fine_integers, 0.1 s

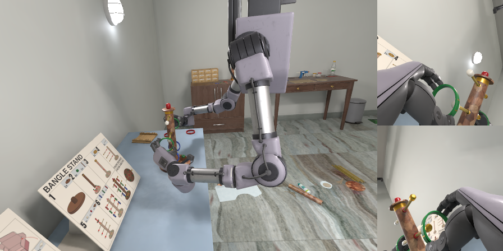R 473 -167 955, -28 96 0, 83 24 50, 62, tips 15 6 125, 24 83 126, 5 84 125, -12 43 56, -28 41 51. L 395 127 959, 28 -96 -4, -83 -22 -51, 62, tips 16 -8 124, 24 -85 125, 5 -86 125, -12 -43 56, -28 -40 51. Base. Camera 12 904 1380, 30 -88 -36, -95 -30 -7
47316,-16717,95511,-6514,-16313,-13861,6231,1459,630,12468,2379,8328,12558,500,8395,12516,-1177,4279,5587,-2784,4061,5107,39529,12655,95900,12065,-15477,17532,6247,1551,-822,12413,2401,-8549,12527,500,-8590,12504,-1177,-4281,5581,-2768,-3984,5077,0,0,0

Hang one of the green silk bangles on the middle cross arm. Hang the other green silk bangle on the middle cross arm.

47346,-16718,95523,-6515,-16314,-13868,4768,1602,1809,12447,2386,7798,12547,500,7763,12460,-1168,4288,5589,-2765,4072,5109,38805,12073,95453,11906,-15069,17776,4769,1611,-2037,12334,2358,-7971,12519,500,-7901,12418,-1157,-4203,5652,-2747,-3991,5070,17,13,-2
